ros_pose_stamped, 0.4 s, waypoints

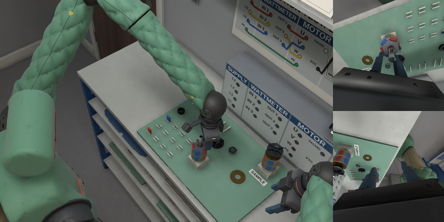R 618 -424 211, -27 37 -89, -81 -59 0, 68. L 603 -121 135, 0 1 -100, 40 92 0, 28. Camera 94 -678 1246, 33 53 -78, 85 -53 0
right_pose: {position: {x: 0.6181, y: -0.4237, z: 0.2108}, orientation: {x: -0.866, y: 0.442, z: 0.209, w: 0.105}}
right_gripper: {position: 0.0682}
left_pose: {position: {x: 0.6028, y: -0.1209, z: 0.1351}, orientation: {x: -0.203, y: -0.979, z: -0.002, w: 0.003}}
left_gripper: {position: 0.0283}

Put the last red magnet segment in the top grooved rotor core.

right_pose: {position: {x: 0.6183, y: -0.4237, z: 0.2107}, orientation: {x: -0.866, y: 0.442, z: 0.209, w: 0.105}}
left_pose: {position: {x: 0.6100, y: -0.1226, z: 0.1571}, orientation: {x: -0.237, y: -0.971, z: 0.001, w: 0.003}}
